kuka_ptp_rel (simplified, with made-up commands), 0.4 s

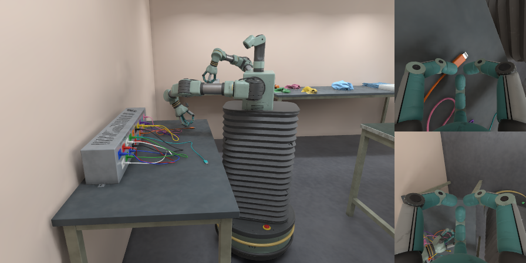R joints 143 72 -116 120 -124 116 25, 423 -412 267, 36 -13 -93, -87 31 -38, 13, tips 0 -14 132, 12 7 132, -13 8 133. L joints 92 4 -111 62 -82 105 -152, 462 -16 30, -52 -10 -85, -83 -17 53, 13, tips 0 14 133, 12 -7 133, -12 -7 133. Torso joints 280. Base. Camera 11 1543 487, 24 -92 -30, -97 -24 -2

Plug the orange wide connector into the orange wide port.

R: GRIP(12.7)
L: PTP_REL {A1 -1.72, A2 -0.32, A3 -0.37, A4 -0.90, A5 -0.44, A6 -1.25, A7 -0.01}
